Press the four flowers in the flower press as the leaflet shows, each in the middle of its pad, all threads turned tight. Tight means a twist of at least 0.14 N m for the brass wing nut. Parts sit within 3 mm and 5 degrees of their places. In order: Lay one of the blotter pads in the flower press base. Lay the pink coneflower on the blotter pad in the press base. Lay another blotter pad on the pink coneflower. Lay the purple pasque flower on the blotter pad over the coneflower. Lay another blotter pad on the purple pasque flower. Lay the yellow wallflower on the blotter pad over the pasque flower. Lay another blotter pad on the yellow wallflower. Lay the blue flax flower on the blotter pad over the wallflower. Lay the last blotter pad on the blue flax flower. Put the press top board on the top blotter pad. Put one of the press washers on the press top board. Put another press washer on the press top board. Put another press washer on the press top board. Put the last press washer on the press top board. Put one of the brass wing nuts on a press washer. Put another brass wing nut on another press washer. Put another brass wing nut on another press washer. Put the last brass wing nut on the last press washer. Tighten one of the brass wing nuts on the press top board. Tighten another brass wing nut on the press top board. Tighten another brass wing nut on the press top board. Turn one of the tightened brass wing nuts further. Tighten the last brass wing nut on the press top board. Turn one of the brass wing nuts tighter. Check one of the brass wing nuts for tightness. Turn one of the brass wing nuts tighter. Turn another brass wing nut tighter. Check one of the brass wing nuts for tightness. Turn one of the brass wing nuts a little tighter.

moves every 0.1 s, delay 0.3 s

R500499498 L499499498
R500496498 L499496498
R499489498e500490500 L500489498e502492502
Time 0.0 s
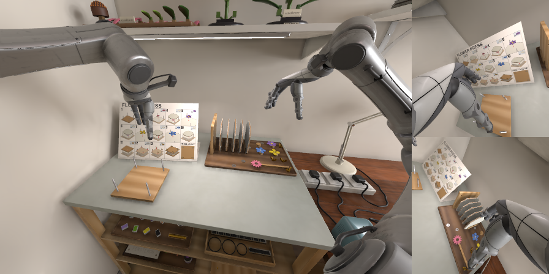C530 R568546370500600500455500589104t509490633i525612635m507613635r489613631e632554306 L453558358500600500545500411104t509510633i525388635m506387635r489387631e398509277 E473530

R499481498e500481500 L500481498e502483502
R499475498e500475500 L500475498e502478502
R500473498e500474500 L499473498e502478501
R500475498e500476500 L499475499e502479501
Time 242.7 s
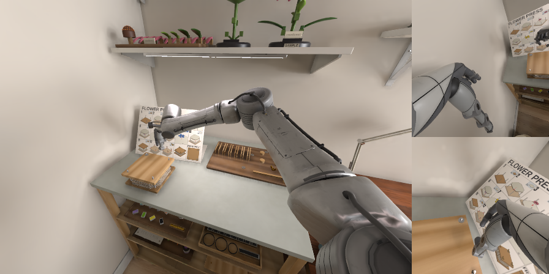C530 R442610405484598484446505584016t516528623i518574624m507547580r489543571e540539352 L372546312500600500545500411104t509510633i525388635m506387635r489387631e356518210 E473530

R556504496496490499500
R556505496497490499500
R557506496497491500500
R556506496498491500500e537505491
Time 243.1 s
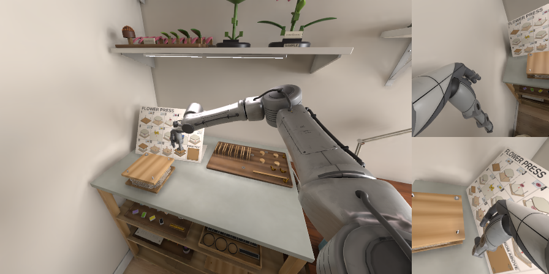C530 R465612404489597477436511576016t516528623i518574624m507547580r489543571e559536352 L372546312500600500545500411104t509510633i525388635m506387635r489387631e356518210 E473530

R556506496498490500500e534504490
R555507496499490501500
R556508496500490502500
R556509496500491502500
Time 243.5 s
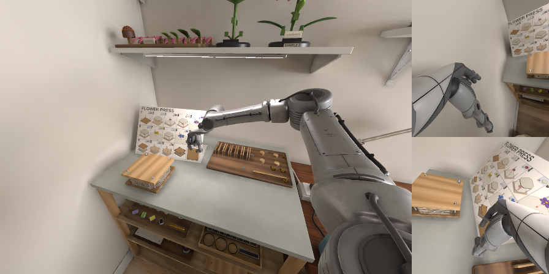C530 R488614402492596474426512566016t516528623i518574624m507547580r489543571e577538348 L372546312500600500545500411104t509510633i525388635m506387635r489387631e356518209 E473530

R555509496501491502500
R555510496501490502500
R554511496502490502500e523508487
R553512497502490502500e520507487
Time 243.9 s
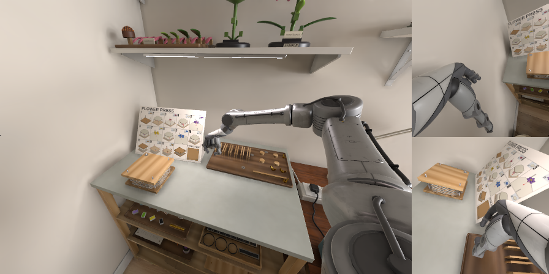C530 R511618401493596473417510556016t516528623i518574624m507547580r489543571e593541342 L372546312500600500545500411104t509510633i525388635m506387635r489387631e356518210 E473530

R551513497502491502500e516508490
R547513497503491502500
R543512498503492502500
R534510499502494502500
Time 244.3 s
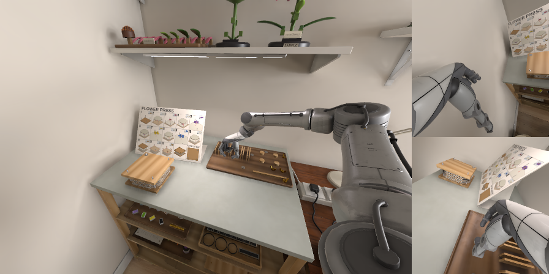C530 R534623400494597476410505543016t516528623i518574624m507547580r489543571e605544335 L372546312500600500545500411104t509510633i525388635m506387635r489387631e356518210 E473530

R525508498501495501500
R516505498501497500500
R509502499501498500500
R504500499
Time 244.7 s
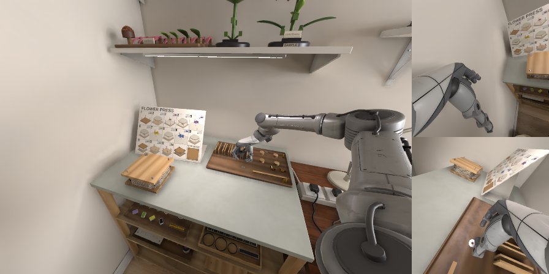C530 R550628400493597478406500534016t516528623i518574624m507547580r489543571e611547331 L372545312500600500545500411104t509510633i525388635m506387635r489387631e356518210 E473530

hold
hold
hold
hold
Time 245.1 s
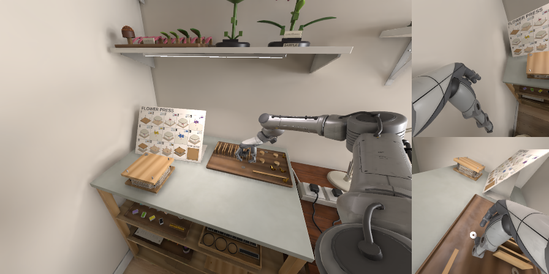C530 R554630400493598479405500532016t516528623i518574624m507547580r489543571e612548330 L372546312500600500545500411104t509510633i525388635m506387635r489387631e356518210 E473530

hold
hold
R498499499
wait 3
R499500497
R498503497
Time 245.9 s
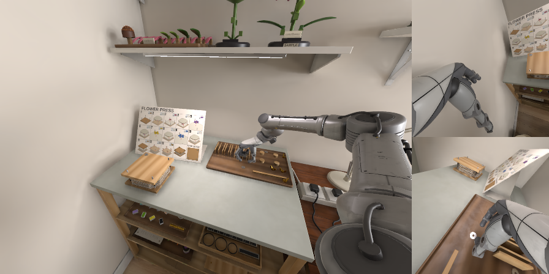C530 R553630400493598479405500532016t516528623i518574624m507547580r489543571e612548330 L372546312500600500545500411104t509510633i525388635m506387635r489387631e356518210 E473530

R497507496
R496510495
R496511495
R497510496
R499509498
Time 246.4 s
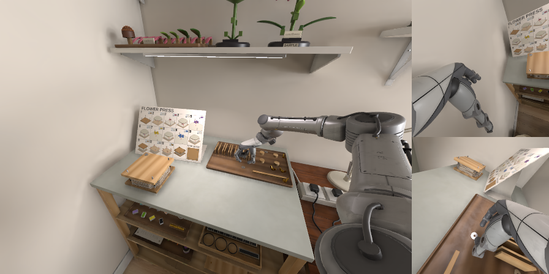C530 R553631399493598479405500532016t516528623i518574624m507547580r489543571e612549330 L372545312500600500545500411104t509510633i525388635m506387635r489387631e356518210 E473530

R500508499
R500506499
R500503499
Re497500502
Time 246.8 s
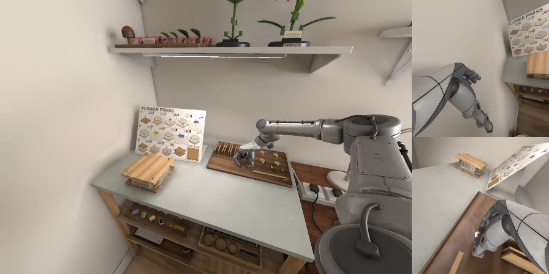C530 R551636398493598479405500532016t516528623i518574624m507547580r489543571e611551331 L372545312500600500545500411104t509510633i525388635m506387635r489387631e356518210 E473530

hold
Rt500499500i499500500
hold
Rt501502500i500498500
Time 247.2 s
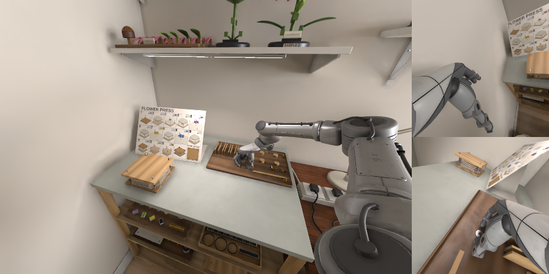C530 R551638398493598479405500532016t516528622i518574624m507547580r489543571e611552331 L372546312500600500545500411104t509510633i525388635m506387635r489387631e356518210 E473530

Rt501505500i501495500
hold
Rt501505500i501495500
Rt501505500i500495500
Rt501505500
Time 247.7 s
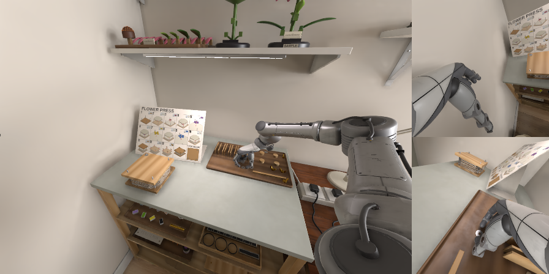C530 R551638398493598479405500532012t516530622i518571623m507547580r489543571e611552331 L372546312500600500545500411104t509510633i525388635m506387635r489387631e356518210 E473530

Rt501505500i500496500
Rt501505500i501496500
Rt500501500i500499500
Rt500504498i500496498m500500498r500500499
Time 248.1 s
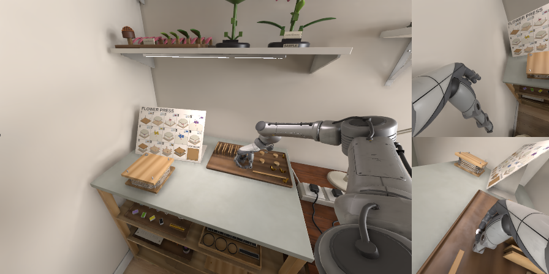C530 R552639398493598479405500532004t517536622i518566623m507547580r489543571e611552331 L372546312500600500545500411104t509510633i525388635m506387635r489387631e356518210 E473530

Rt501505497i501495497m500500496r500500497
Rt501508497i501493497
Rt501508498m500500496r500500497
Rt501507498i501494498m500500497r500500497
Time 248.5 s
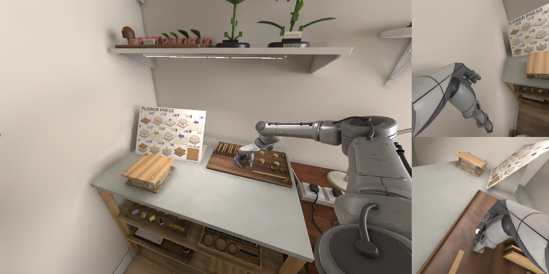C530 R552639398493598479405500532003t517536622i518565623m507547579r489543571e611552331 L372546312500600500545500411104t509510633i525388635m506387635r489387631e356518210 E473530

Rt501508498i501493498m500500497r500500497
Rt501508497m500500497r500501497
R500498499t501509497i501492497m500500497r500501497
R500496499t501509497m500500497r500501497
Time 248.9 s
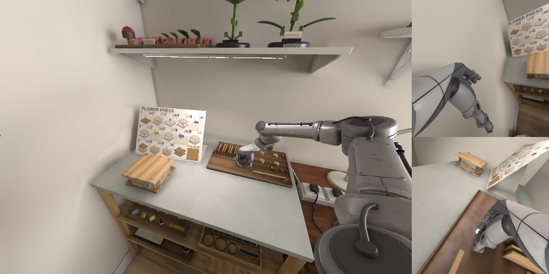C530 R552639398493598479405500532003t517537622i519565623m507547574r489543566e611552331 L372546312500600500545500411104t509510633i525388635m506387635r489387631e356518210 E473530

R499493499t500507498i501493497m500500497r500501497
R499489499t500504499i501495498m500501498
R500485498i501496498r500501500
R501483498m500501501
